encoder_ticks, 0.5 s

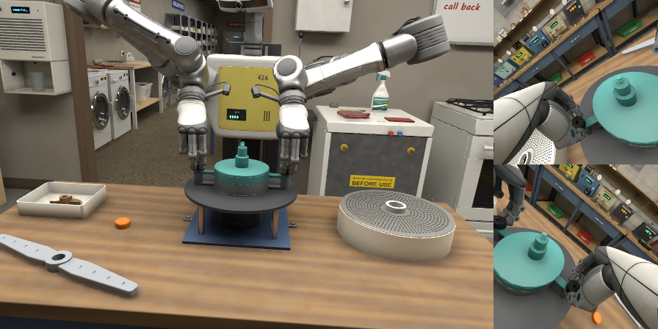R joints 117 59 -107 118 -107 55 -96, 551 -100 973, -1 1 -100, 99 13 -1, 19, tips 16 33 134, 26 67 135, 6 67 135, -11 44 69. L joints 102 60 -97 139 59 -79 115, 552 110 973, -1 1 -100, -99 -13 1, 19, tips 16 -32 133, 26 -66 135, 7 -67 134, -11 -44 68. Torso joints 631. Base. Camera 1382 56 1245, -95 -5 -31, -6 100 4
3376,2714,832,3390,836,2670,957,19,16,33,134,26,67,135,6,67,135,-11,44,69,3214,2725,939,3628,2717,1144,3351,19,16,-32,133,26,-66,135,7,-67,134,-11,-44,68,631,0,0,2048

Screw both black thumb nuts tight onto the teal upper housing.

3401,2523,820,3246,1021,3023,1507,4,17,52,128,24,56,132,7,58,130,-11,45,63,3228,2856,877,3566,2862,1643,2544,3,17,-51,128,24,-55,132,7,-58,131,-11,-45,63,631,0,0,2047
